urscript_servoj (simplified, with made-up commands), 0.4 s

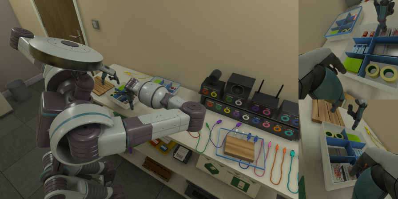R joints 107 6 -99 117 52 -60 44, 410 297 45, -1 -5 -100, 25 97 -5, 57, tips 21 5 153, 21 110 155, 9 55 93. L joints 85 123 -88 127 105 -26 -27, 348 588 73, -6 2 -100, -95 31 7, 72, tips 21 5 153, 21 -121 154, 9 -54 93. Torso joints 430. Base. Camera 120 -690 943, 31 69 -65, 89 -44 -5
right: servoj([1.8686, 0.1075, -1.7358, 2.0496, 0.9155, -1.0392, 0.7736])
right: rq_move(133)
right: set_thumb([0.021, 0.005, 0.153])
right: set_index([0.021, 0.110, 0.155])
right: set_middle([0.009, 0.055, 0.093])
left: servoj([1.4759, 2.1406, -1.5442, 2.2081, 1.8333, -0.4621, -0.4639])
left: rq_move(101)
left: set_thumb([0.021, 0.005, 0.153])
left: set_index([0.021, -0.121, 0.154])
left: set_middle([0.009, -0.054, 0.093])
set_torso([0.430])
set_base([0.000, 0.000, 0.0000])

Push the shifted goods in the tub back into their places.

right: servoj([1.8761, 0.0925, -1.7432, 2.0402, 0.9191, -1.0361, 0.7832])
right: set_thumb([0.022, 0.005, 0.153])
left: servoj([1.4588, 2.1296, -1.5337, 2.2024, 1.8170, -0.4751, -0.4432])
left: rq_move(103)
left: set_index([0.022, -0.119, 0.155])
set_base([0.000, 0.000, -0.0001])
